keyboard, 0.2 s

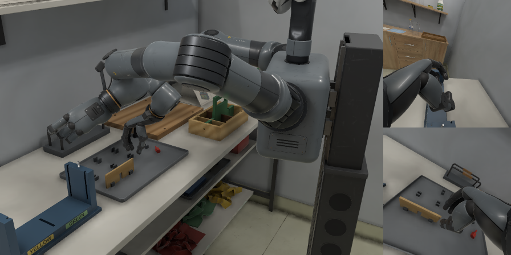R -186 617 1199, -10 99 -12, -81 -1 58, 24, tips 17 26 123, 25 67 124, 6 67 125, -13 41 66. L -332 435 939, -71 64 28, 36 -1 93, 18, tips 17 -22 108, 26 -70 109, 6 -44 75, -13 -40 67. Base. Camera 708, 0 41 91, 100 -1 0

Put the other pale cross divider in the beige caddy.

R> a11 f8 s11 q3 x1
